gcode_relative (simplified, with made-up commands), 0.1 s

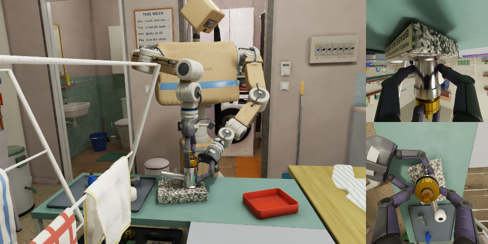R 483 -151 134, 0 0 -100, 90 -43 0, 48, tips 0 -33 146, 0 32 147. L 479 -144 60, 54 -72 -42, 80 60 0, 44, tips 0 29 146, 0 -31 146. Base. Camera 1307 -333 448, -96 19 -21, 20 98 -3

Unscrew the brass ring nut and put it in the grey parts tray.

T1 G91 G1 X0.0 Y0.0 Z0.0 A0.0 B0.0 C0.0 S29.9
T1 M100 (thumb) 0.0 11.8 -3.9
T1 M100 (index) 0.0 -18.0 -7.9
T2 G91 G1 X0.0 Y0.0 Z0.0 A0.0 B0.0 C0.0 S29.2
